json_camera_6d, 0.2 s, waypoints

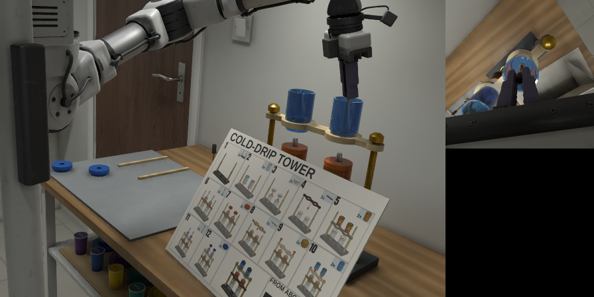R 259 -116 1003, 16 92 35, 22 31 -92, 10. Base. Camera 548, 8 -95 -30
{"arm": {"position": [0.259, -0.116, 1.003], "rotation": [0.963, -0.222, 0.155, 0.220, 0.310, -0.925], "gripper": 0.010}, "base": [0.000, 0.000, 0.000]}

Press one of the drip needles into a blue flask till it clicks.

{"arm": {"position": [0.258, -0.116, 1.003], "rotation": [0.963, -0.222, 0.155, 0.220, 0.311, -0.925], "gripper": 0.000}, "base": [0.000, 0.000, 0.000]}
